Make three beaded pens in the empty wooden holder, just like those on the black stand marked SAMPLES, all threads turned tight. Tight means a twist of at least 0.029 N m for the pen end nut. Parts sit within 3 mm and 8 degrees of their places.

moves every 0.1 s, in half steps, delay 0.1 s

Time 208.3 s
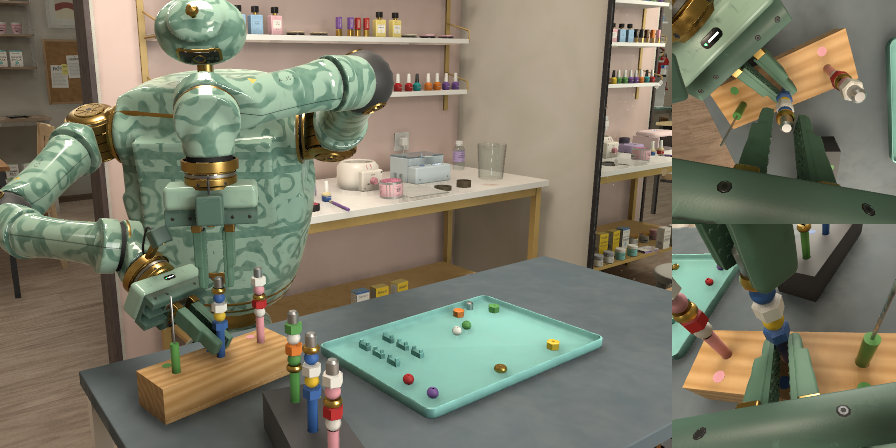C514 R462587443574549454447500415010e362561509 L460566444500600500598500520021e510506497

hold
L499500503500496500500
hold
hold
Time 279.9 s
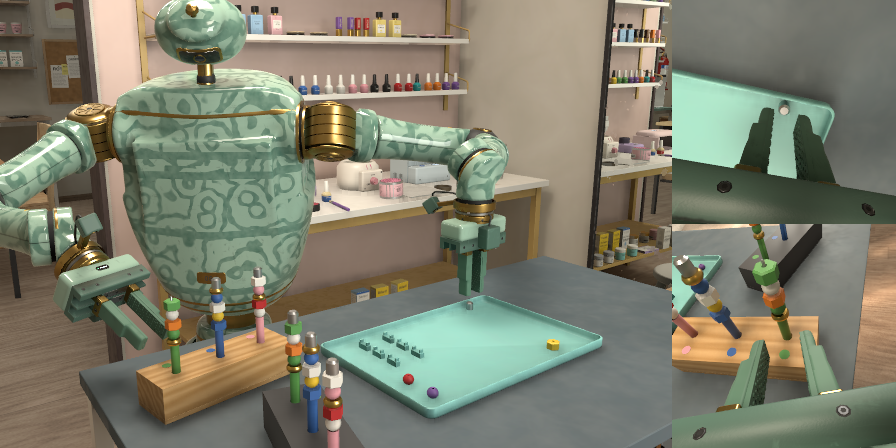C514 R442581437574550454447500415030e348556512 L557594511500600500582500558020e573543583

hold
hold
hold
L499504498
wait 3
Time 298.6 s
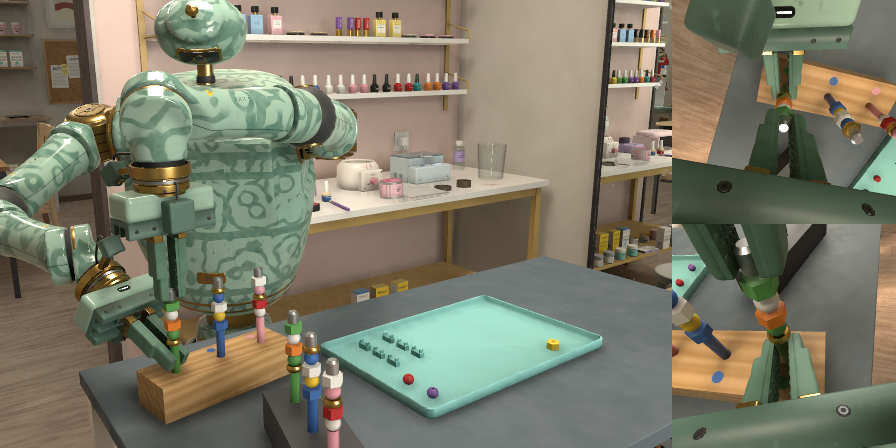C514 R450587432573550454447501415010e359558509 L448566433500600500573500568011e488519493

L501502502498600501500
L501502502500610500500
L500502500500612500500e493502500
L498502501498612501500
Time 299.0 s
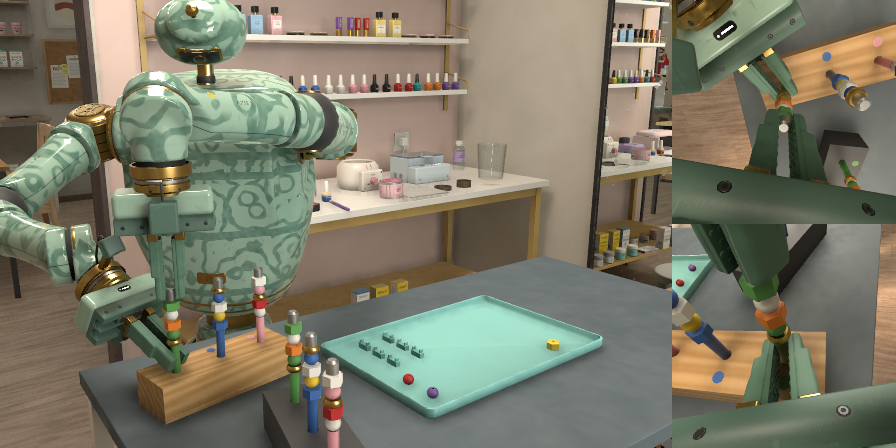C514 R450587432573550454447501415010e359558509 L448566433500600500599500513011e489521492

L500502500498614501500
L500502500500612500500
L500502500500610500500
L500502500498610501500
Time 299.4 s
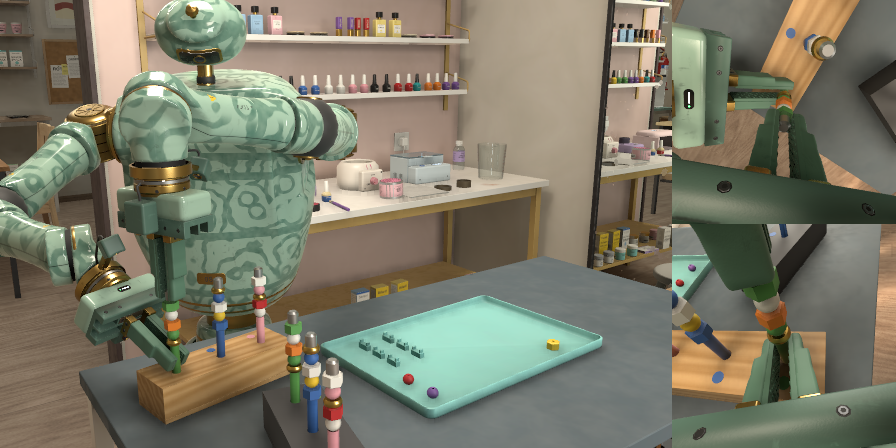C514 R450587432573550454447501415010e359558509 L448566433500600500578500437011e489523492

L501502502498612501500
L501502502498612501500
L500502500498612501500
L500502500500612500500e492498503
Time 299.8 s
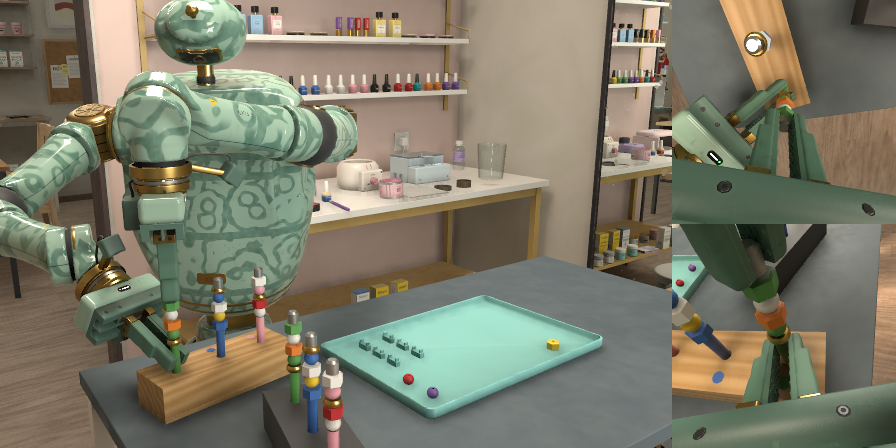C514 R450587432573550454447501415010e359558509 L448566433500600500509500400011e489526492

L500502500500612500500
L500502500498612501500
L500502500498614501500
L500502500498612501500
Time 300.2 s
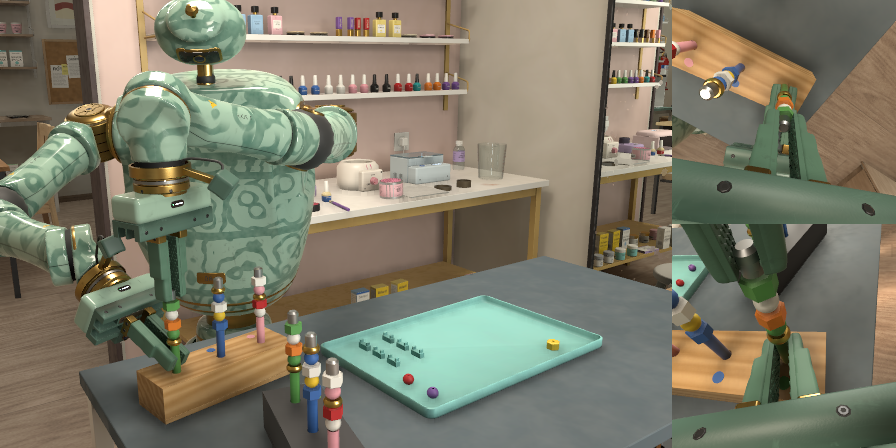C514 R450587432573550454447501415010e359558509 L448566433500600500435500424011e488527492

L498502501498612501500
L498502501499610503500
L500502500501612502500
L500502500498612501500
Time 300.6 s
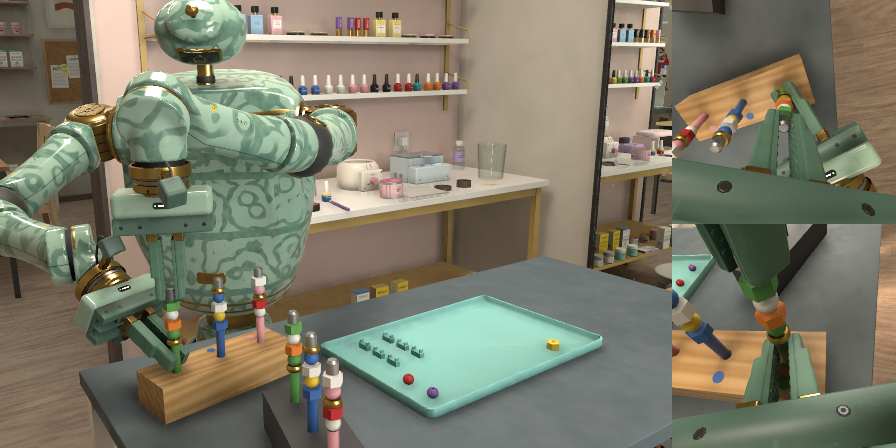C514 R450587432573550454447501415010e359558509 L448566433500600500400500494011e487530492

L500502500498614501500
L501502502498612501500
L501502502500614500500
L500502500500612500500e494494502
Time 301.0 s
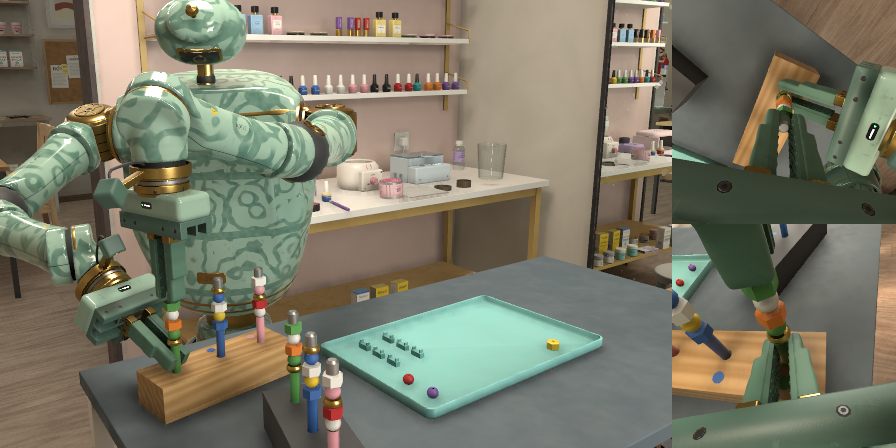C514 R450587432573550454447501415010e359558509 L448566433500600500427500568011e486532492

L500502500500588500510
L500502500498546501500
hold
L501500502500500500500
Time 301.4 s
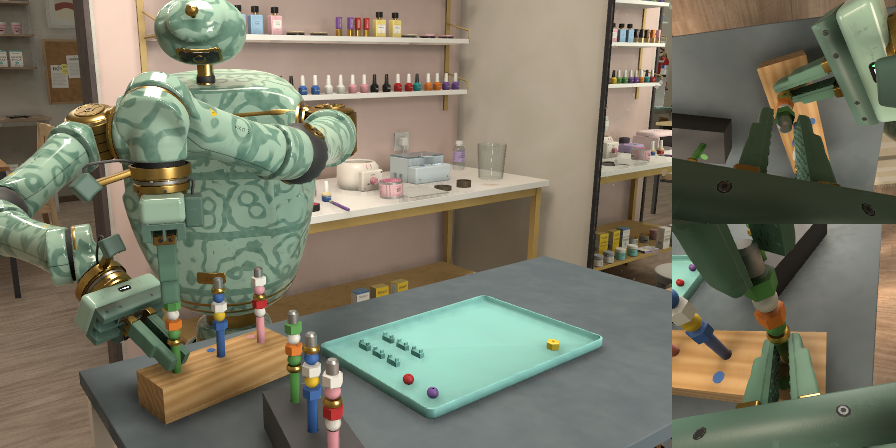C514 R450587432573550454447501415010e359558509 L448566433500600500478500598021e485533492

L501500502500474500500
L499500503500434500500
L499502503500404500500
L500502500502394499500
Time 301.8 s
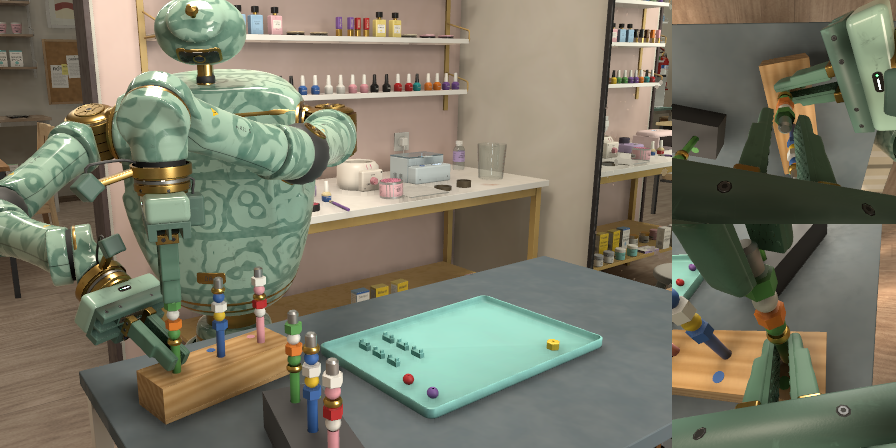C514 R450587432573550454447500415010e359558509 L448566433500600500459500591021e486532492

L500502500500390500500
L498500501499390498500
L501500502499392498500
L499500503500392500500
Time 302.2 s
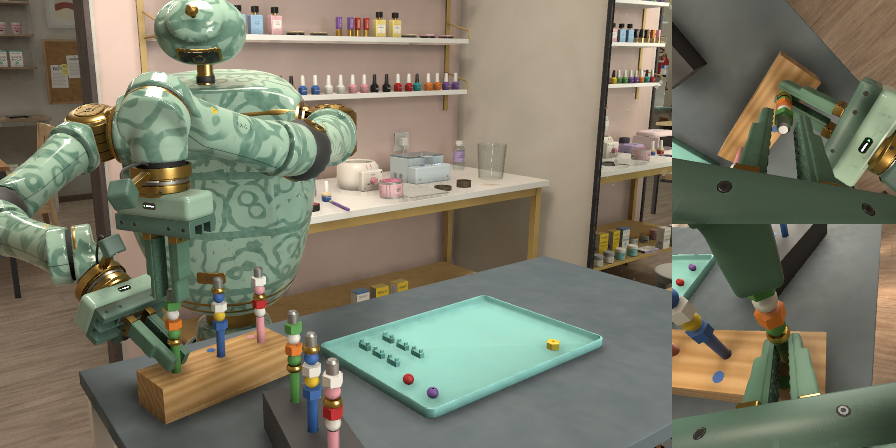C514 R450587432573550454447500415010e359558509 L448566433500600500407500536021e486531492

L501502502500390500500
L501502502500392500500
L501502502502390499500
L499500503502392499500
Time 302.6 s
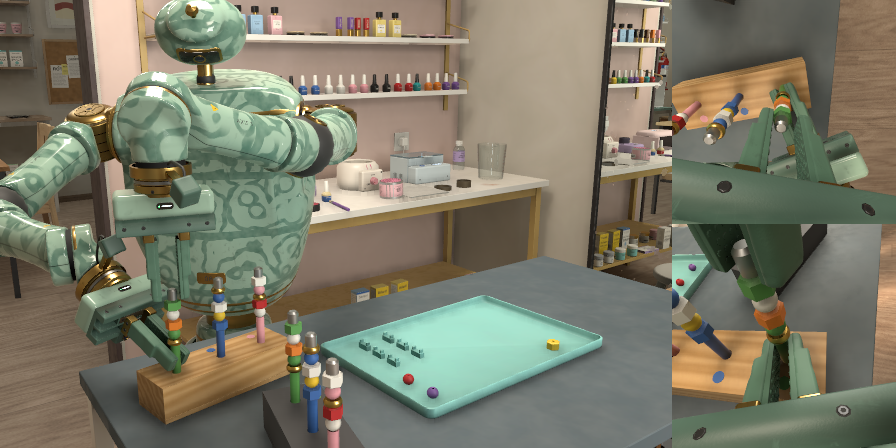C514 R450587432573550454447500415010e359558509 L448566433500600500409500460021e488529492

L499500503501390497500
L499502503499392498500e506478501
L500502500500392500500
L501500502500390500500
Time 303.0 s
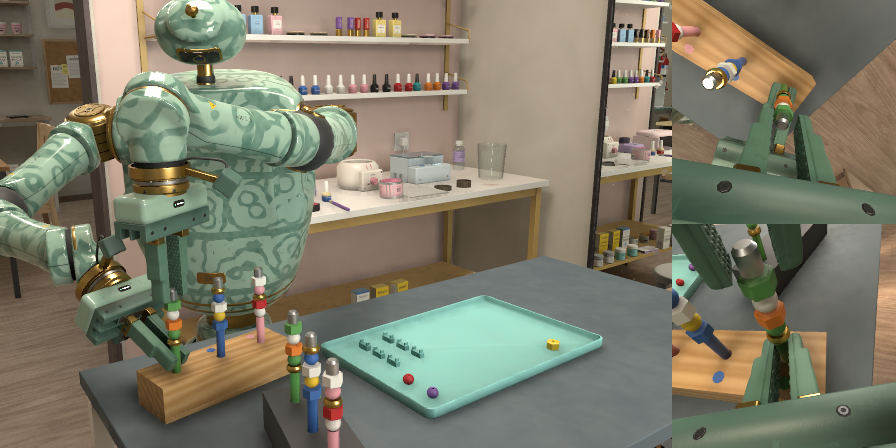C514 R450587432573550454447500415010e359558509 L448566433500600500463500407021e488527492

L499500503500390500500
L499500503500392500500
L501502502500390500500
L501502502502392499500
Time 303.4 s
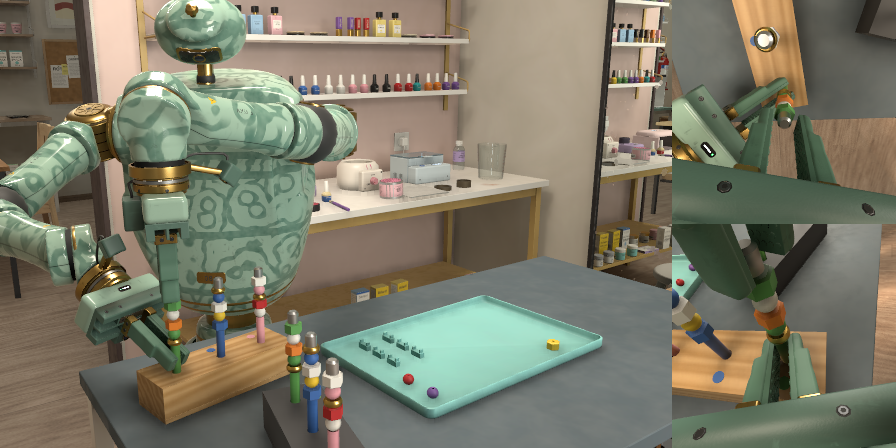C514 R450587432573550454447500415010e359558509 L448566433500600500540500408021e489524492

L501502502502390499500
L498500501500390500500
L499502503499392498500
L501500502501392497500
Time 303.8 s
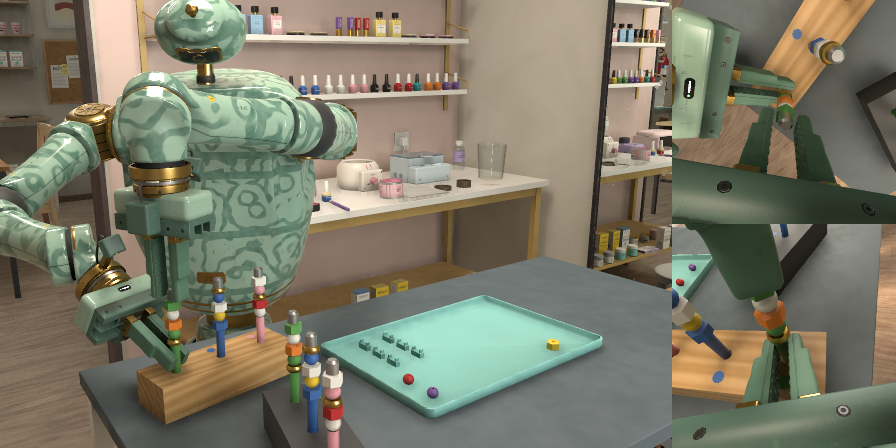C514 R450587432573550454447500415010e359558509 L448566433500600500593500464021e489523492

L501500502500392500500e498478501
L499500503500392500500
L501502502500414500500
L499502503500456500500
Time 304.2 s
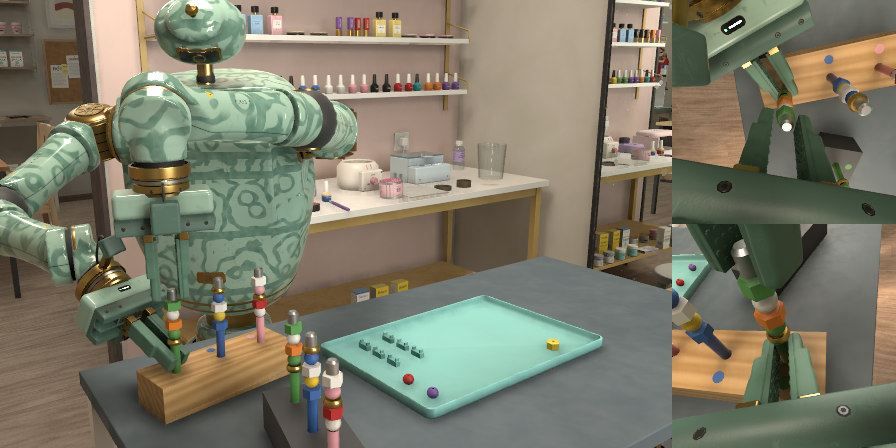C514 R450587432573550454447500415010e359558509 L448566433500600500592500540021e489520493

hold
hold
hold
L500502500500500500479
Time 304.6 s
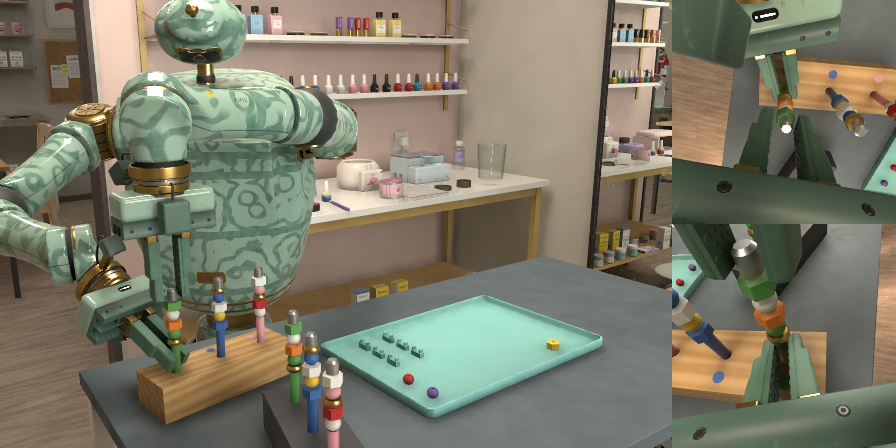C514 R450587432573550454447500415010e359558509 L448566433500600500582500557021e489519493

hold
hold
hold
L499502503500524500500
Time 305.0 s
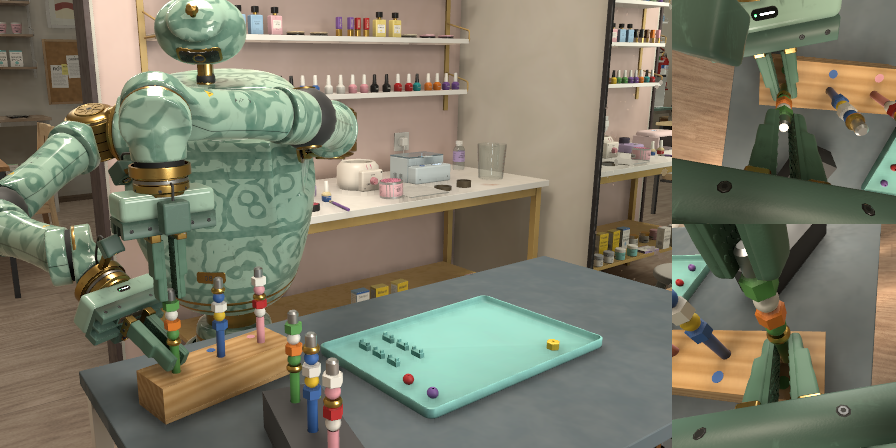C514 R450587432573550454447501415010e359558509 L448566433500600500582500557011e488519493

L501502502500564500500
L501502502499596503500
L500502500499608503500
L500502500498610501500
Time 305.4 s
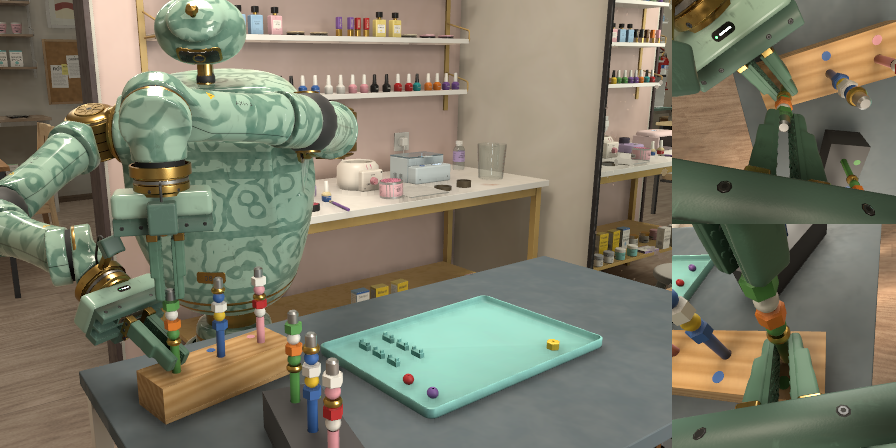C514 R450587432573550454447501415010e359558509 L448566433500600500599500511011e489521493

L498502501500608500500e497500502
L499502503500608500500
L500502500498608501500
L500502500499608503500
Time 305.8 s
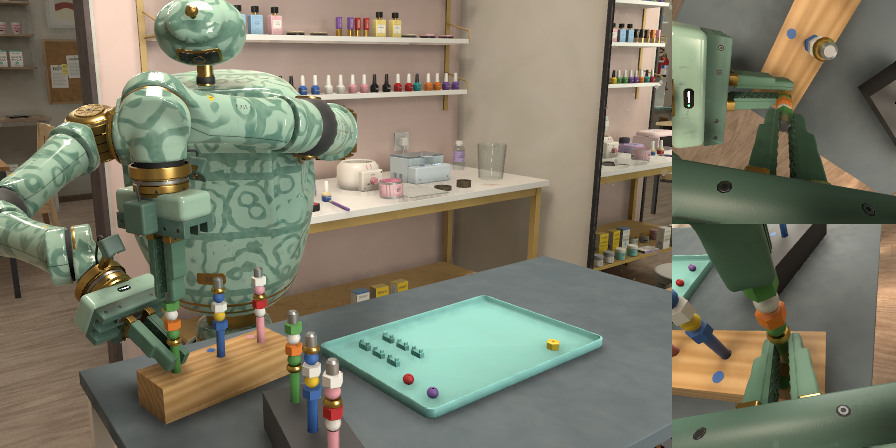C514 R450587432573550454447501415010e359558509 L448566433500600500579500438011e489522492

L500502500500606500500
L500502500500610500500
L500502500498608501500
L501502502498610501500
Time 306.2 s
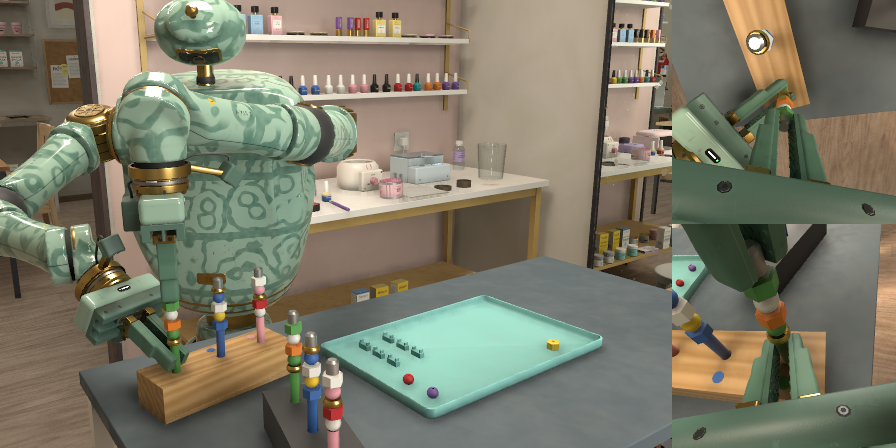C514 R450587432573550454447501415010e359558509 L448566433500600501512501401011e488525492

L501502502498608501500
L500502500498608501500
L500502500498606501500e494498499
L500502500498608501500
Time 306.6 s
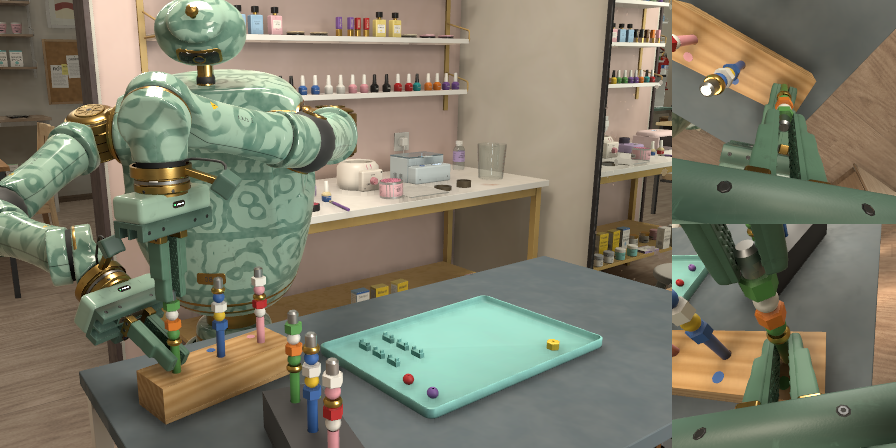C514 R450587432573550454447501415010e359558509 L448566433500600500439500421011e488528492

L498502501498608501500
L500502500498608501500
L500502500500608500500
L500502500500608500500
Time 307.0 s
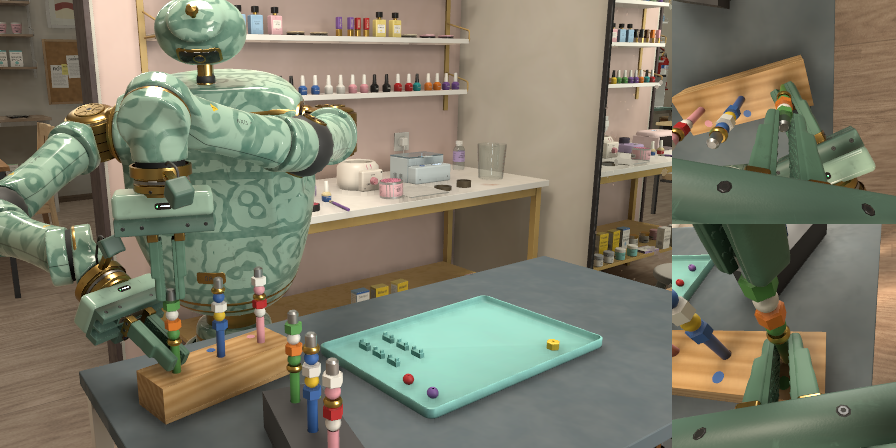C514 R450587432573550454447501415010e359558509 L448566433500600500401500486011e487529492

L500502500498608501500
L500502500498608501500
L501502502498608501500
L500502500498608501500
